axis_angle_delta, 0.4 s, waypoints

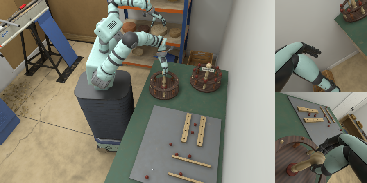R 458 -55 1049, 1 -1 -100, 16 -99 1, 27, tips 11 19 104, 20 58 105, 5 59 105. L 400 370 1147, 0 0 -100, -100 0 0, 81, tips 13 10 103, 18 -89 104, 3 -90 105. Base. Camera 452 -1070 2014, -12 65 -75, 99 10 -8

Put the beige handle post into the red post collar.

right position: 0.0 0.0 -0.1; rotation: 0.12 0.72 0.68 0.2; gripper: 3.2; thumb: 0.0 -0.3 0.0; index: 0.0 0.3 0.0; middle: 0.0 0.3 0.0
left position: 0.0 0.0 0.0; rotation: -1.00 0.01 -0.07 0.1
base: 0.0 0.0 0.0
